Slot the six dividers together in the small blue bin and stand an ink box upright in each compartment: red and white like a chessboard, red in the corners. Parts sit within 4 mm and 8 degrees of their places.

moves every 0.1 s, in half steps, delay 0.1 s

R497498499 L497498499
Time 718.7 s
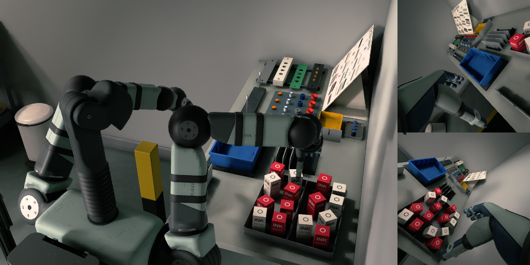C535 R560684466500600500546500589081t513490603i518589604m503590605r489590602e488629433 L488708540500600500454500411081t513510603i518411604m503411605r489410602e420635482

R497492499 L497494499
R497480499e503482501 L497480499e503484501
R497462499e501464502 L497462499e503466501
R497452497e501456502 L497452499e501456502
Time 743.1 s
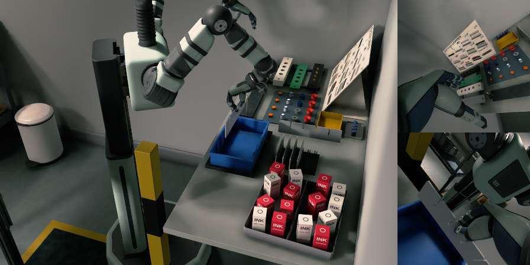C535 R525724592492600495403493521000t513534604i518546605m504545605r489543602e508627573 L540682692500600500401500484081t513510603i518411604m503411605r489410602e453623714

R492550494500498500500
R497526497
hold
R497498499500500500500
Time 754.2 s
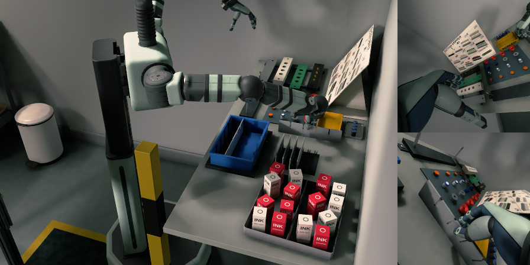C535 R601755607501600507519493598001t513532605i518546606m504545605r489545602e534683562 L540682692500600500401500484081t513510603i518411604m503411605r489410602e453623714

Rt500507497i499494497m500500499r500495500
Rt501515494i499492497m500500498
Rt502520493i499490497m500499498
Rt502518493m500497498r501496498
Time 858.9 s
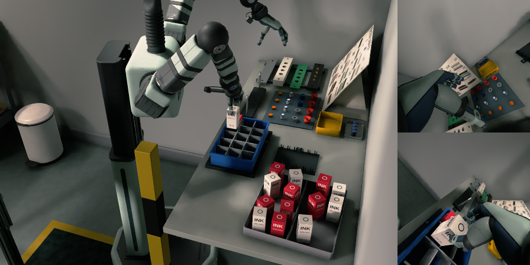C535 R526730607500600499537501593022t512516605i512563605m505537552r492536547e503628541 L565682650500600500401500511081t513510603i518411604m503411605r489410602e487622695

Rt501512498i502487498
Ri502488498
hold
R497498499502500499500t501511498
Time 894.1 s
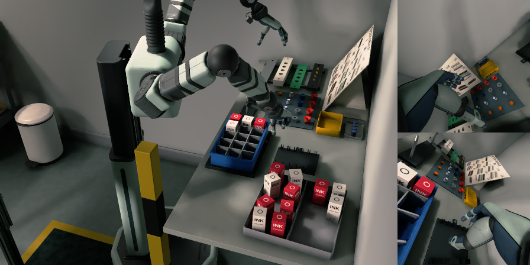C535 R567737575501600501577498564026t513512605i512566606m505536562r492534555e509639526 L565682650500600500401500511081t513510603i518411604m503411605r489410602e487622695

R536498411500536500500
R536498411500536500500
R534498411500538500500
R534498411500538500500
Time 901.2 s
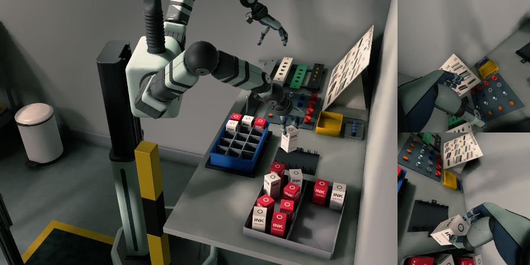C535 R569719554500600499587500549023t513515604i512562605m505538553r491536547e495631516 L565682650500600500401500511081t513510603i518411604m503411605r489410602e487623695

R455500582500462500500t502520495
R457500581500462500500t501517496
R457500581501462502500t501515497i502485496
R455500584503462501500t501513498i502486497
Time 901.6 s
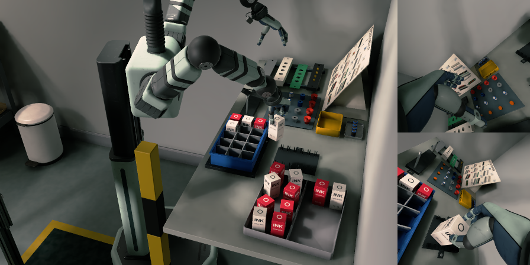C535 R560720573500600499570501572022t513516604i512563605m505538553r491536547e496629521 L565682650500600500401500511081t513510603i518411604m503411605r489410602e487623695

R455500584502460499500t501512498i502487497
R457504581500460500500t501514497i502486497
R456512579500462500500t501516497i502485497
R467526561500472500500t501518496i502483496
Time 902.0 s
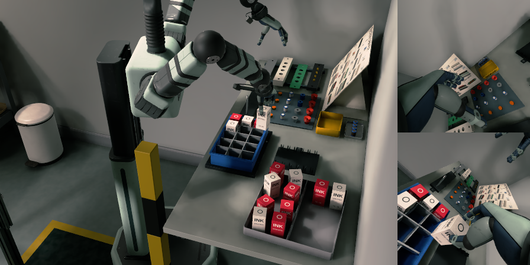C535 R552721591500600499546501589022t513515604i513562605m505538553r491536547e500629529 L565682650500600500401500511081t513510603i518411604m503411605r489410602e487623695

R481544531501486502500
R493546511
R497532499502500499500
R499514496
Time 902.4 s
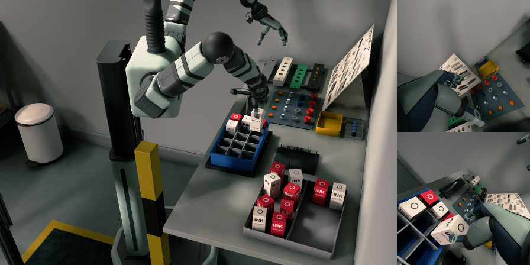C535 R548728598499600499537501593022t513515604i513562605m505538553r491536547e507633534 L565682650500600500401500511081t513510603i518411604m503411605r489410602e487623695

R497504497
hold
hold
hold
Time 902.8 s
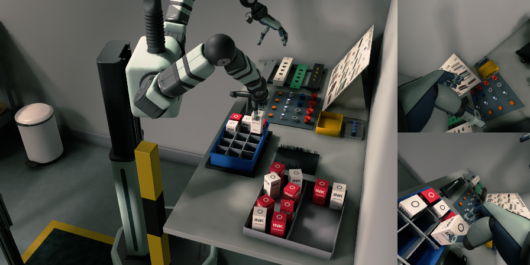C535 R548731597500600500537500593022t513515604i513562605m505538553r491536547e508634534 L565682650500600500401500511081t513510603i518411604m503411605r489410602e487623695

hold
hold
R499498496
hold
hold
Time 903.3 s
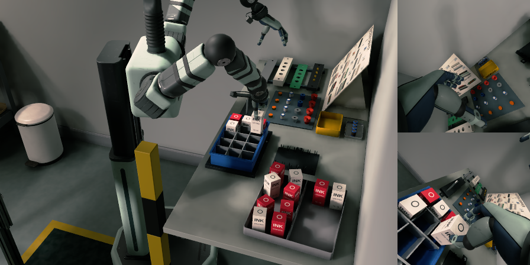C535 R549731597500600500537500593022t513515604i513562605m505538553r491536547e508634534 L565682650500600500401500511081t513510603i518411604m503411605r489410602e487623695

hold
R497500499
R496504499
R496510499501500497500
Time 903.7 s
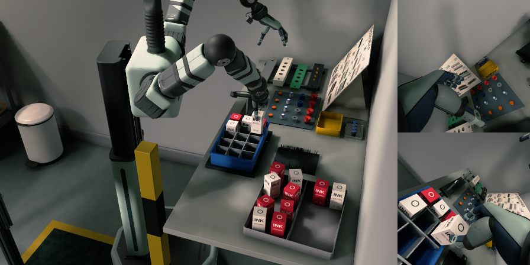C535 R549731597500600500537500593022t513515604i513562605m505538553r491536547e508634534 L565682650500600500401500511081t513510603i518411604m503411605r489410602e487623695

R496510499
R496510499
R496510499
R497508499
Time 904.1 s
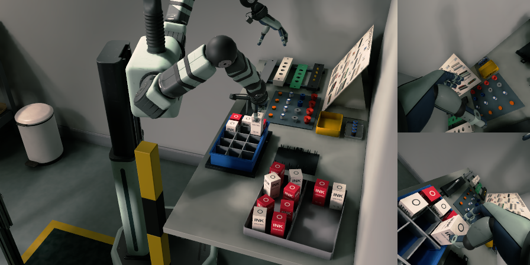C535 R548733597501600500537499593022t513515604i513562605m505538553r491536547e509635534 L565682650500600500401500511081t513510603i518411604m503411605r489410602e487623695

hold
hold
hold
R497514499502500499500
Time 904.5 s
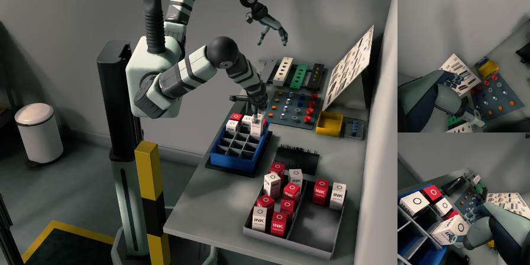C535 R548734597501600500537499593022t513515604i513562605m505538553r491536547e510636534 L565682650500600500401500511081t513510603i518411604m503411605r489410602e487623695

R497532497506500498500e521532487
R498542494506500498500e526540483
R498540494506500498500e524536488
R497532497
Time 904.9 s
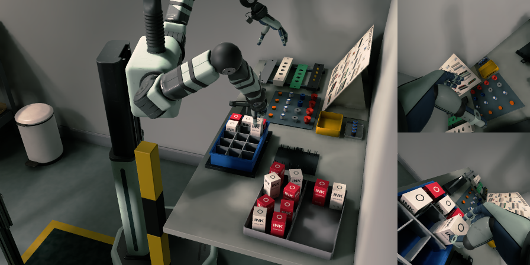C535 R548740597501600503537497593022t513515604i513562605m505538553r491536547e513641532 L565682650500600500401500511081t513510603i518411604m503411605r489410602e487623695

R495522497
R496518499
R498516501502500499500
R500508500
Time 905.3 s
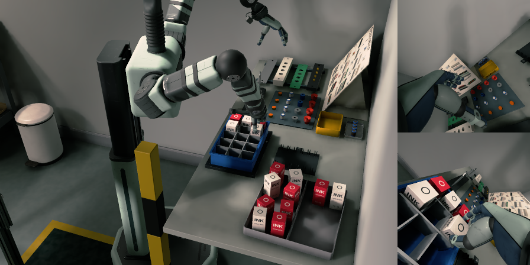C535 R548746596502600504537495593022t513515604i513562605m505538553r491536547e516646532 L565682650500600500401500511081t513510603i518411604m503411605r489410602e487622695

hold
hold
hold
R496500499t501513498i501487498
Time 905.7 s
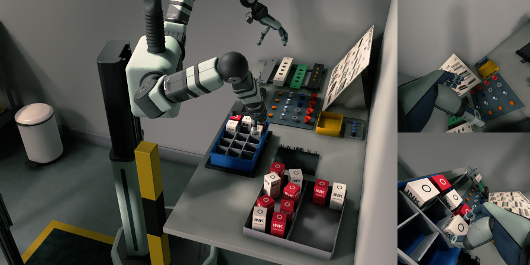C535 R548748596502600505537495593022t513515604i513562605m505538553r491536547e517647532 L565682650500600500401500511081t513510603i518411604m503411605r489410602e487622695

Rt500504499i500496499
Rt500499500i500501500
hold
Rt500499500
Rt500499500i500501500
Rt500498500i500502500
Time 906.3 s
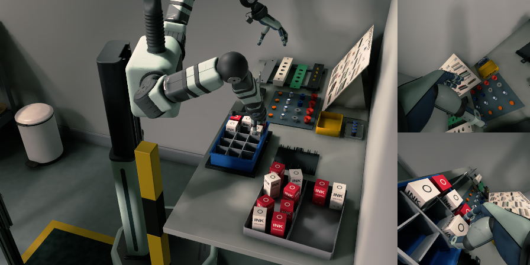C535 R548748596502600505537494593025t513514604i512564605m505538553r491536547e517647532 L565682650500600500401500511081t513510603i518411604m503411605r489410602e487622695

hold
R499494498t500499500
R499476498i501501500
R501454496
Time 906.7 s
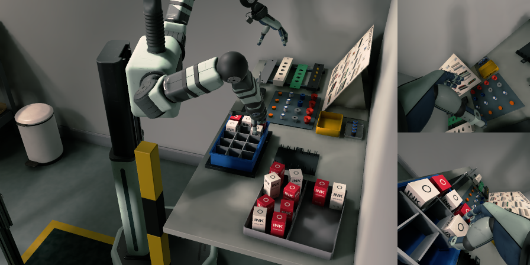C535 R548748596502600505537495593027t513512604i512566605m505538553r491536547e517647532 L565682650500600500401500511081t513510603i518411604m503411605r489410602e487622695

R508448480
R521454460i500499500m500499504r500499503
R537472431498502501500t500501500m500500505r500499504
R547490411m500500505r500499504
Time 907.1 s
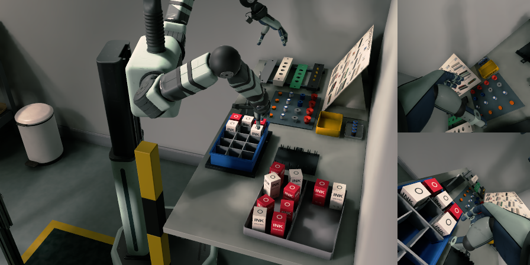C535 R551737590502600505537495593027t513512604i513566605m505537555r491535548e511641528 L565682650500600500401500511081t513510603i518411604m503411605r489410602e487622695

R550498402499502503500m500500505r501499505
R550500402499504503500m500499504r501499504
R553498403m500499504r500499504
R551498404497502499500r500500502
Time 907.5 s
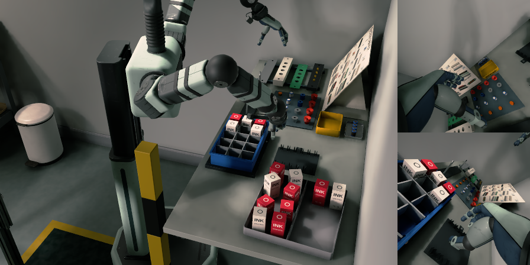C535 R563737569501600504540496592026t513513604i513566605m505537561r492534554e508642519 L566682650500600500401499511081t513510603i518411604m503411605r489410602e487622695

R551498404497502499500
R551500404498502501500
R551500404498504501500
R551500404
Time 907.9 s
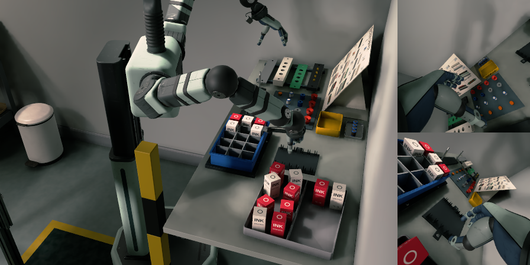C535 R574737548501600502541498591026t513513604i513566605m505536562r492534555e508648513 L565682650500600500401500511081t513510603i518411604m503411605r489410602e487622695

R552498406498502501500
R552500406498502501500
R548500409498504501500
R546504414
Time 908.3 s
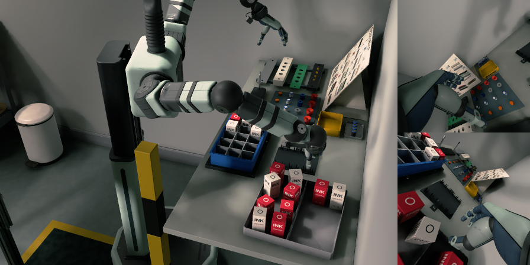C535 R584737529500600501542499591026t513513604i513566605m505536562r492534555e511658510 L565682650500600500401500511081t513510603i518411604m503411605r489410602e487622695

R533514439
R518524465
R506516486
hold
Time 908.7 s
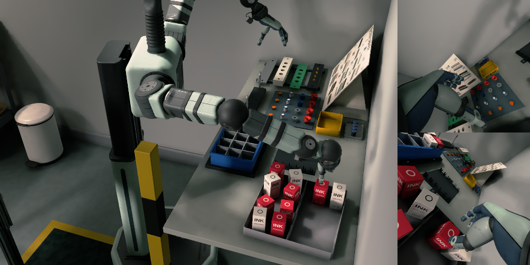C535 R591741515499600500543500590026t513513604i513566605m505536562r492534555e515673510 L566682650500600500401500511081t513510603i518411604m503411605r489410602e487622695

hold
hold
hold
hold
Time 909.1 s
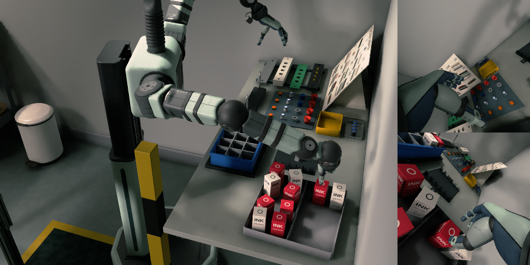C535 R591741515500600500543500590026t513513604i513566605m505536562r492534555e516674510 L565682650500600500401500511081t513510603i518411604m503411605r489410602e487622695

R497498503
R497498505
hold
hold
